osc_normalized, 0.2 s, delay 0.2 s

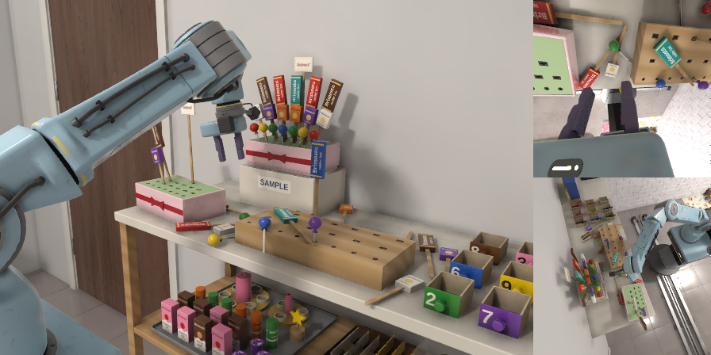R 692 156 178, 8 -17 -98, 29 -94 19, 39. Base. Camera -96 -557 391, 76 60 -25, 62 -78 1

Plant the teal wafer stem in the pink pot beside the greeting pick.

[0.074, -0.258, -0.108, 0.003, 0.162, 0.328, -0.08, 0.000, 0.000, 0.000]
